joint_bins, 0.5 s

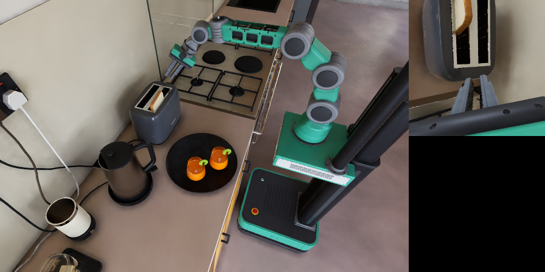R joints 6 14 32 56 -17 43 -95, 749 8 246, 56 16 -81, 79 21 58, 16. Torso joints 574. Camera 268 821 913, 22 -59 -77, -94 -35 0

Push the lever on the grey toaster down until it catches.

168 149 144 125 61 61 88 17 128
